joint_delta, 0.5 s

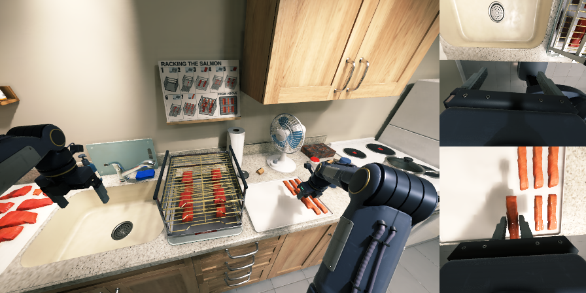R joints 23 29 -16 83 1 46 -42, 494 -498 276, 26 1 -97, 6 -100 0, 26. L joints 14 8 7 78 -21 91 -7, 418 369 494, 0 0 -100, 0 -100 0, 110. Torso joints 581. Base. Head -8 32. Camera 61 -13 887, 84 -12 -53, -14 -99 0

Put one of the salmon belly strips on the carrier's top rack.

R326383477583403558682497 L500500500500500500500500 B500500500
